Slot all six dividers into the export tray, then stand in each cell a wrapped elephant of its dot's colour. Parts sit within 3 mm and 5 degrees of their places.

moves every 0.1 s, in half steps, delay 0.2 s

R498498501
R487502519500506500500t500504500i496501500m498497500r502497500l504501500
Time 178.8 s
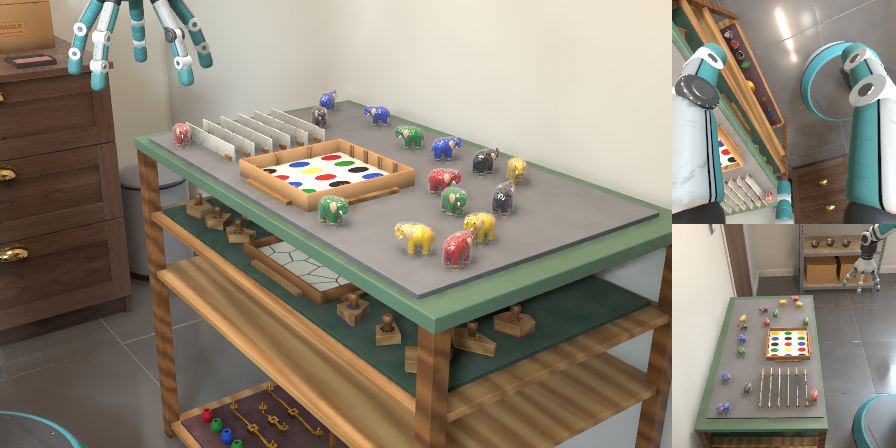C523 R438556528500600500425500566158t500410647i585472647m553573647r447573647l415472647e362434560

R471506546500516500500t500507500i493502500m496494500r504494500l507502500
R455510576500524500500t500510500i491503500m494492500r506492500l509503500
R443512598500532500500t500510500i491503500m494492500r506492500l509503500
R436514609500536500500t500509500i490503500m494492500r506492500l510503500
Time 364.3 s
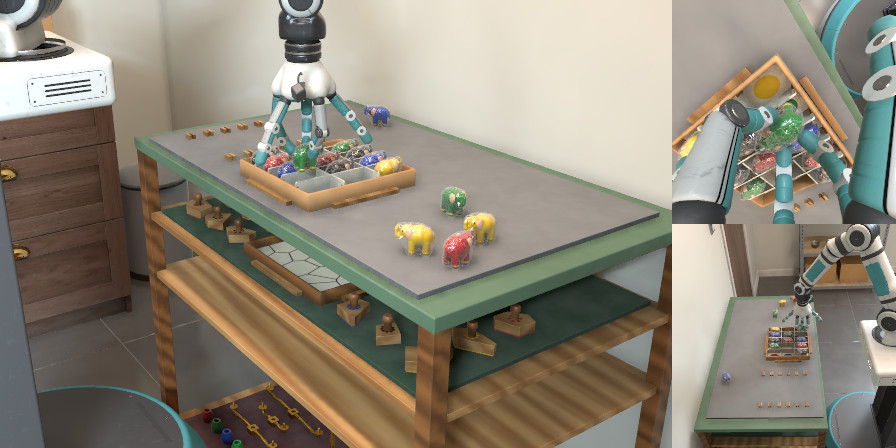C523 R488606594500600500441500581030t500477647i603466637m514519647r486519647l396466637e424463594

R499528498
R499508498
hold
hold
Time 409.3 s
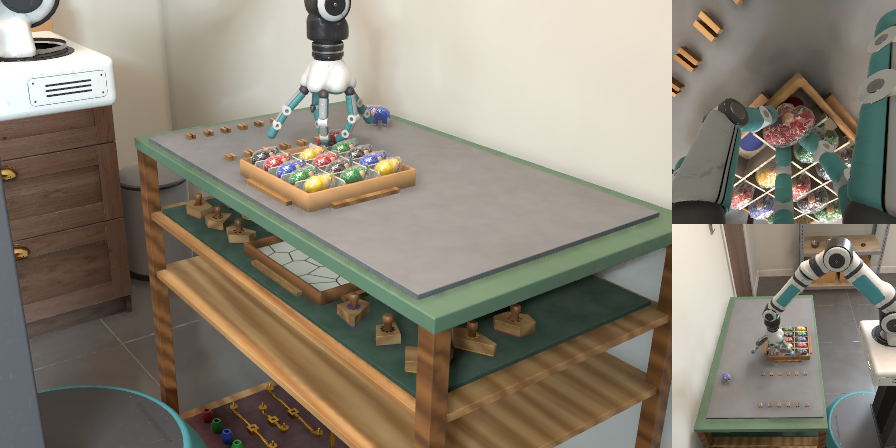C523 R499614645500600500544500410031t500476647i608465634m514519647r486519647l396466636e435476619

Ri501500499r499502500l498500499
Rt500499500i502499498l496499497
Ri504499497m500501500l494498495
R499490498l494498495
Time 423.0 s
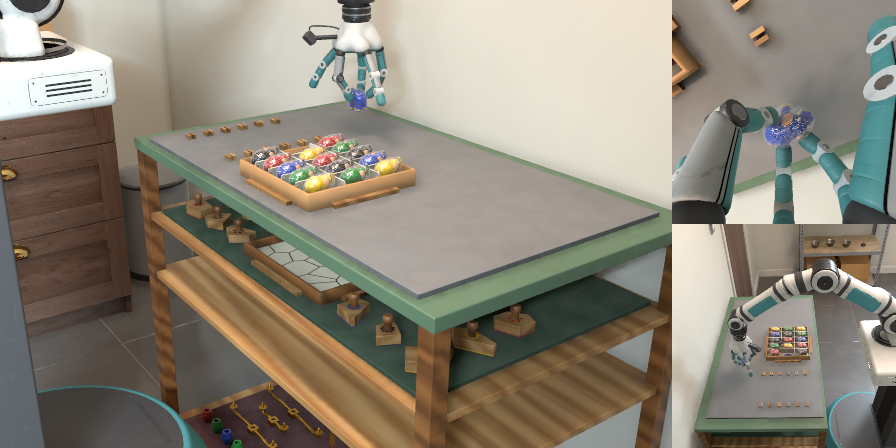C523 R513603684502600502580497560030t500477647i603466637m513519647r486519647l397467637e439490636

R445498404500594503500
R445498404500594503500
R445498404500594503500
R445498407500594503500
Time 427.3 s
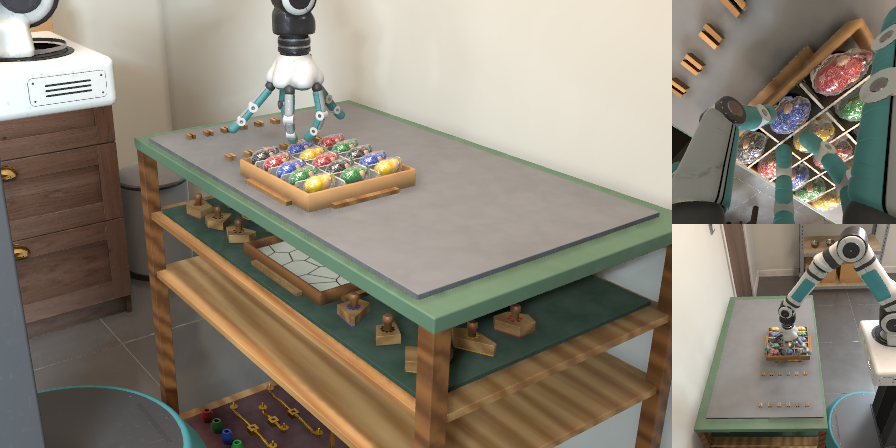C523 R483610635500600500544500410035t500474647i611464631m515521647r485521647l389464631e425466613

R492474609500476500500t500489500m507509500r493509500
R490476610503476500500t500493500l499500499
R491478596503478500500
R494482575501482502500m501502500
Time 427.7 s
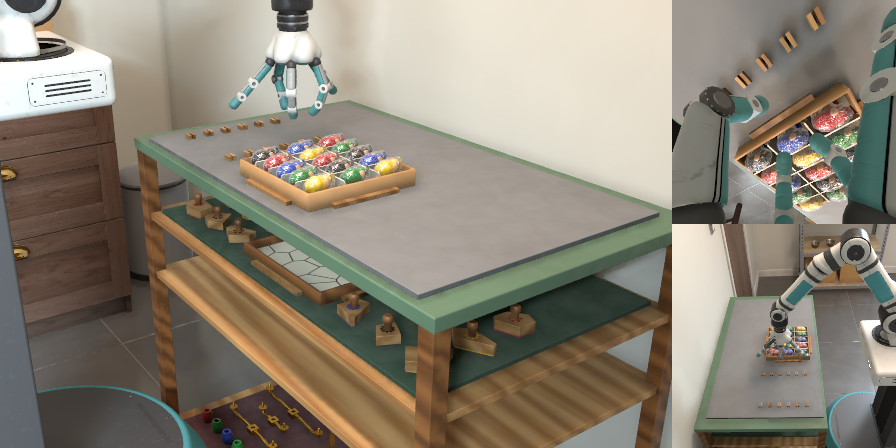C523 R482601654500600499557499418061t500461647i611464631m523531647r477531647l387463629e420465620

R496490544500490500500
hold
R499496498
hold
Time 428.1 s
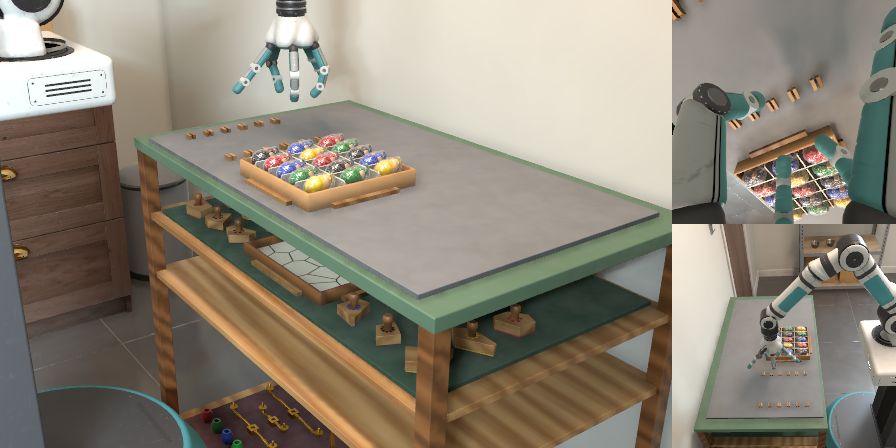C523 R481598671500600499567499426069t500457647i611464631m525535647r475534647l389464631e419467627

hold
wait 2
R499498496
hold
R500498497
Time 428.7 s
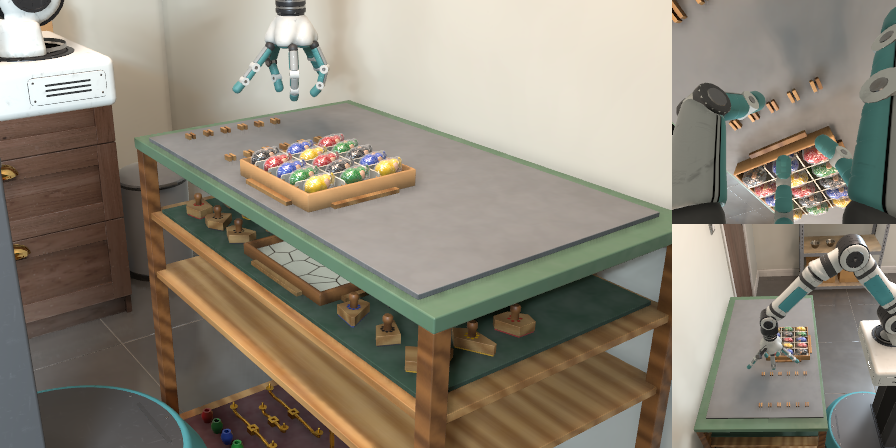C523 R481598672500600500567499426070t500457647i611464631m525535647r475534647l389464631e419467627

hold
hold
hold
hold
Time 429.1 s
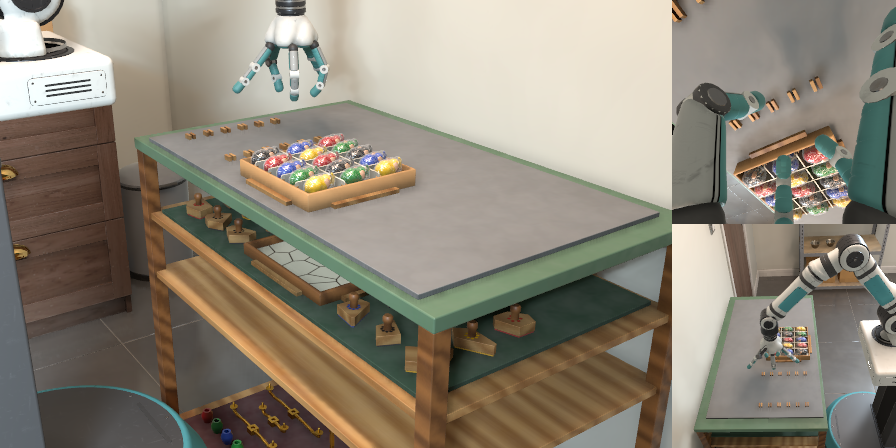C523 R481598671500600500567499426070t500457647i611464631m525535647r475534647l389464631e419467627

hold
hold
hold
hold
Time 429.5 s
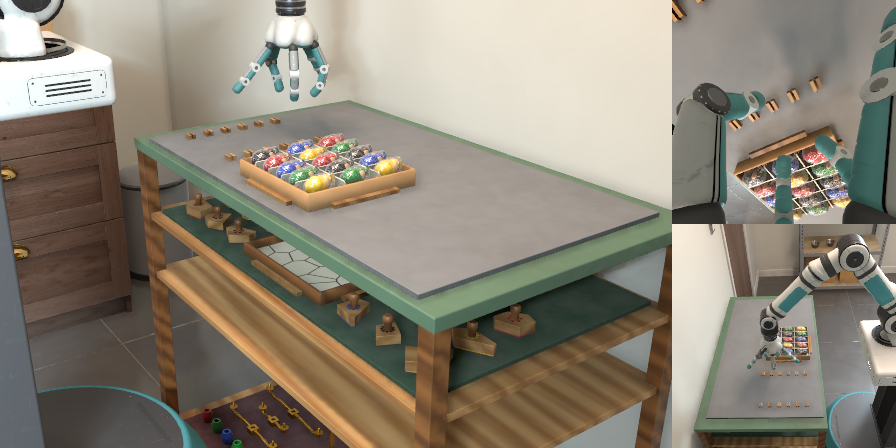C523 R481598671500600500567499426070t500457647i611464631m525535647r475534647l389464631e419467627

done
